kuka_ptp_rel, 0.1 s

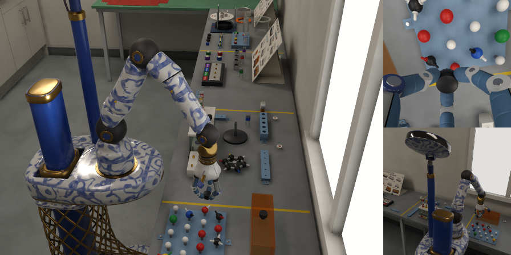R joints 2 21 -16 123 8 37 -164, 418 -110 160, 0 -1 -100, -77 64 -1, 21, tips 0 -18 146, 16 9 146, -16 9 146. Torso joints 582. Base. Camera 510 -1214 1173, -11 83 -55, 99 12 -1

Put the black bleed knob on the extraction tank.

PTP_REL {A1 -2.43, A2 -1.52, A3 1.95, A4 2.69, A5 -1.33, A6 -1.33, A7 0.15}
GRIP(5.7)
